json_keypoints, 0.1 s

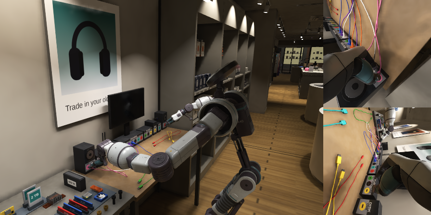R 674 -296 158, 75 8 -66, 0 99 12, 16, tips 21 33 153, 23 84 155, 9 54 92. L 807 550 58, 76 32 -57, -4 90 44, 0, tips 19 -45 153, 24 -72 156, 9 -56 78. Base. Camera -321 1540 835, 49 -84 -24, -86 -50 1
{"right": {"points": [584.4, -305.5, 237.1, 674.2, -313.8, 155.9, 674.3, -278.2, 160.3], "thumb": [21.0, 32.6, 153.1], "index": [23.2, 83.6, 154.5], "middle": [8.8, 54.2, 92.4]}, "left": {"points": [715.5, 512.1, 126.5, 806.1, 559.0, 62.6, 807.0, 541.0, 53.8], "thumb": [19.0, -45.0, 153.5], "index": [24.4, -71.6, 155.5], "middle": [8.9, -55.9, 78.4]}, "base": [0.0, 0.0, 0.000]}

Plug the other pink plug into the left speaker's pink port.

{"right": {"points": [584.5, -305.6, 237.0, 674.2, -314.0, 155.8, 674.3, -278.1, 160.3], "thumb": [21.3, 32.3, 153.1], "middle": [8.8, 54.2, 92.6]}, "left": {"points": [717.0, 513.3, 126.6, 807.6, 560.2, 62.7, 808.5, 542.3, 53.9], "thumb": [21.8, -56.2, 150.4], "index": [25.7, -61.6, 152.5], "middle": [8.9, -55.9, 78.3]}}
